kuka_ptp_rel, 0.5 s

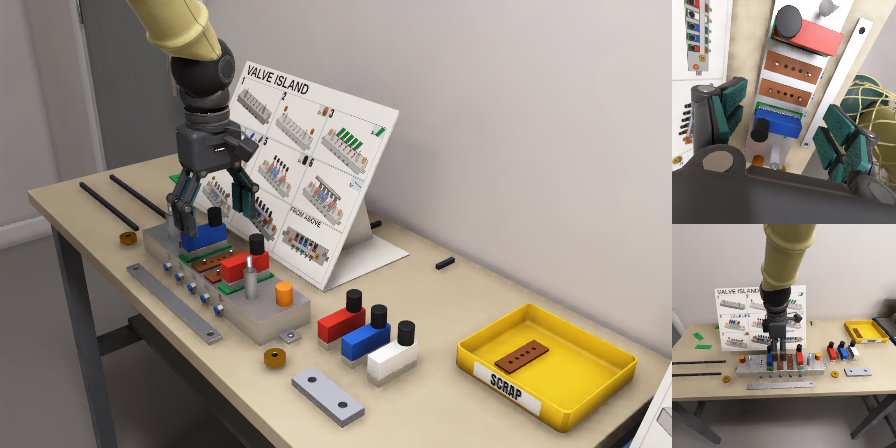R joints 147 5 16 116 -22 -35 111, 648 -113 118, 0 1 -100, -99 -14 0, 88. Torso joints 605. Camera 322 -997 570, 47 76 -45, 85 -52 0

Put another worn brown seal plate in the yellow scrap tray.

PTP_REL {A1 -4.16, A2 -1.74, A3 -1.30, A4 0.40, A5 -0.72, A6 5.15, A7 0.59}
